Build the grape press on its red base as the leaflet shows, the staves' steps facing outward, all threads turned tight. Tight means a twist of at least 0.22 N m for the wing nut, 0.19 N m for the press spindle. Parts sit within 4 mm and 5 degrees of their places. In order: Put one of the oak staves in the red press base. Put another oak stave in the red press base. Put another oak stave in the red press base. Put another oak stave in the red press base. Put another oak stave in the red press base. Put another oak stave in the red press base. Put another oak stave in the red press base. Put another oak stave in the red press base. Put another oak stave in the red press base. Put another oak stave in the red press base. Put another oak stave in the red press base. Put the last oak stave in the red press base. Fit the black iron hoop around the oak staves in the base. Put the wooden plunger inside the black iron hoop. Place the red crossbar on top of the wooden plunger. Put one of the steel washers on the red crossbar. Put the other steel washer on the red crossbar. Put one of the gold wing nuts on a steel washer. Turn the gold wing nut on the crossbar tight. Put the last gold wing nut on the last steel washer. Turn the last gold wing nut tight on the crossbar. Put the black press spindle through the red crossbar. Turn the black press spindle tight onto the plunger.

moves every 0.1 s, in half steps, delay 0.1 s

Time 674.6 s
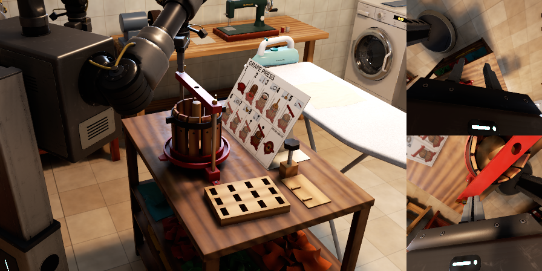C530 R480643609500600500484500401003e492558549 L389638631500600500529500596044e330552625

R480500544500486500500
R503500543500486500500
R519500538500488500500
R519500526502492499500
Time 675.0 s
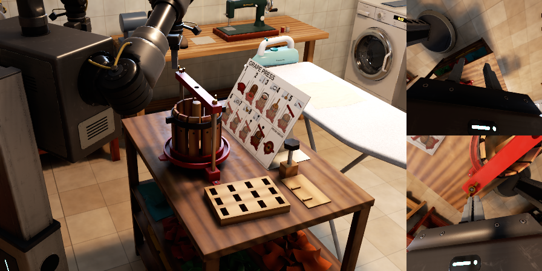C530 R476643616500600499494499400002e482561554 L389637631500600500529500596044e330552625

hold
hold
hold
L501500497
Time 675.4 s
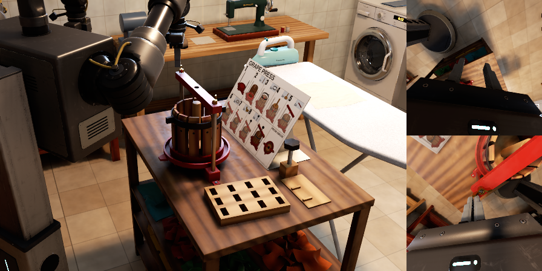C530 R478643620500600500497500400003e480562556 L389638631500600500529500596044e330552625

R511500503500498500500
R528500508500492500500
R541500504500488500500
R546500492500488500500
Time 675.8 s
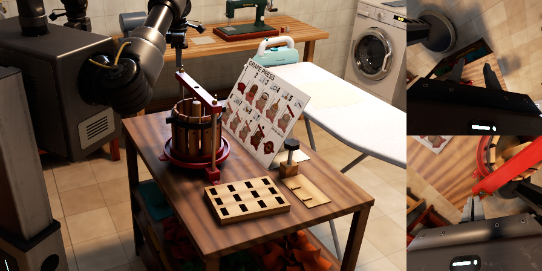C530 R480643620500600500499500400003e480563556 L389638631500600500529500596044e330552625

R543502476500488500500
R530502461500486500500e554484472
R508500453500486500500 L499498498
R489498453500486500500
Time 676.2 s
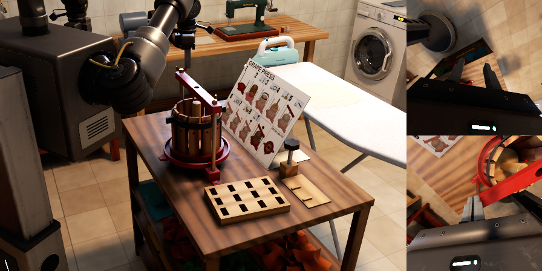C530 R488644617500600500509500400002e487561553 L389638631500600500529500596044e330552625

R471496463500486500500
R459498475500486500500
R453500492498486501500
R452500507498486501500
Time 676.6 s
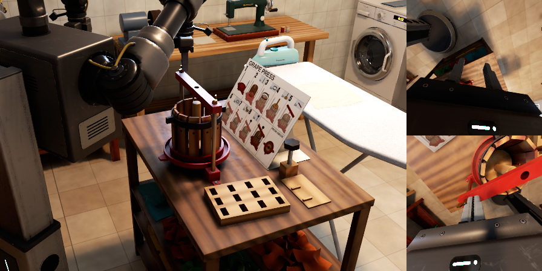C530 R484643609500600501518501402003e493557548 L389638631500600500529500596044e330552625

R459500524500486500500
R472500538500486500500
R489500545501486502500 L500500500
R507500548501486502500
